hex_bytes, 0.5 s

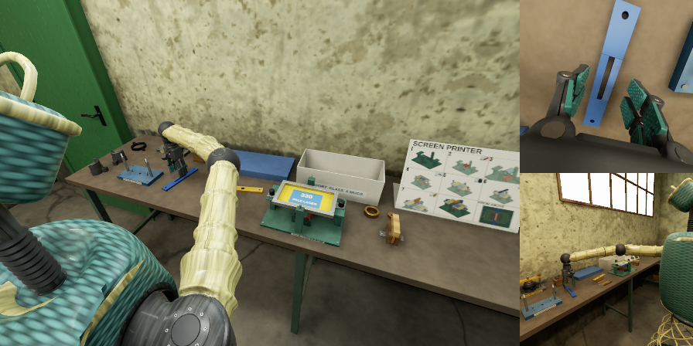R -460 706 1054, -1 100 -1, -83 -1 56, 59. Base. Camera 762, -2 57 82, 100 4 0

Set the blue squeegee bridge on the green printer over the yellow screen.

7FB7EA98180C7E6801796800800800
